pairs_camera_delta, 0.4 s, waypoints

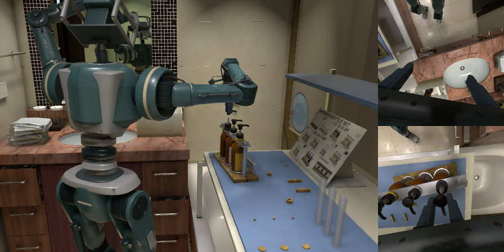R 187 -74 1481, 0 96 28, -21 -27 94, 24. L -374 -376 1464, 0 96 28, -90 -12 41, 110. Base. Camera 1462, 0 -96 -28

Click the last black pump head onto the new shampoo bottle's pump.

R: position x=+0 y=+3 z=+3 rotation rx=-0.1 ry=+0.5 rz=+0.2 grip=-9 | L: position x=+0 y=+0 z=-1 | base forward=+0 left=+0 turn_left=+0.0
